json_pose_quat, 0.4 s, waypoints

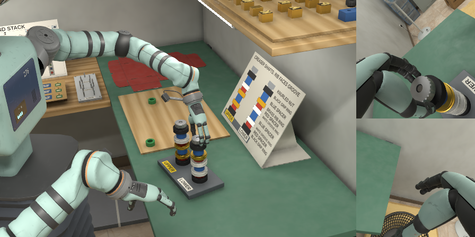R 440 -220 1057, 0 35 -94, 100 0 0, 81, tips 13 -10 103, 18 89 104, 3 90 105. L 514 212 981, -1 1 -100, -55 83 2, 46, tips 13 -10 104, 20 -68 105, 5 -68 105. Base. Camera 643 -1045 1765, -13 86 -49, 99 12 -6
{"right": {"position": [0.440, -0.220, 1.057], "rotation": [0.124, -0.698, -0.695, -0.124], "gripper": 0.081, "thumb": [0.013, -0.010, 0.103], "index": [0.018, 0.089, 0.104], "middle": [0.003, 0.090, 0.105]}, "left": {"position": [0.514, 0.212, 0.981], "rotation": [0.002, 0.288, -0.958, -0.008], "gripper": 0.046, "thumb": [0.013, -0.010, 0.104], "index": [0.020, -0.068, 0.105], "middle": [0.005, -0.068, 0.105]}, "base": [0.000, 0.000, 0.000]}

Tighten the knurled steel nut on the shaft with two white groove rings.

{"right": {"position": [0.440, -0.221, 1.057]}, "left": {"rotation": [0.003, 0.629, -0.777, -0.003], "thumb": [0.012, -0.009, 0.104]}, "base": [0.000, 0.000, 0.001]}
